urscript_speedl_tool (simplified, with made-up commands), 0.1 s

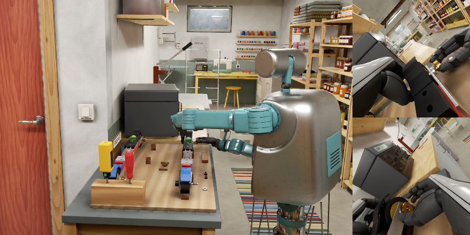R 128 549 1958, -100 0 6, 5 18 98, 37, tips 15 20 125, 24 72 126, 6 72 126. L 43 544 1952, 1 94 34, -6 34 -94, 6, tips 16 -33 124, 16 -63 125, 6 -45 63. Base. Camera 1495, 0 21 98, 100 -1 0

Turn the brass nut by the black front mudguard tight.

right: speedl(in_tool([0.035, 0.036, 0.000, 0.00, 0.00, 0.00]), a=5)
right: rq_move(158)
right: set_thumb([0.000, 0.000, 0.000])
right: set_index([0.000, 0.000, 0.000])
right: set_middle([0.000, 0.000, 0.000])
left: speedl(in_tool([0.000, 0.000, 0.000, 0.00, 0.00, 0.00]), a=5)
left: rq_move(255)
left: set_thumb([0.000, 0.000, 0.000])
left: set_index([0.000, 0.000, 0.000])
left: set_middle([0.000, 0.000, 0.000])
set_base([0.000, 0.000, 0.00])
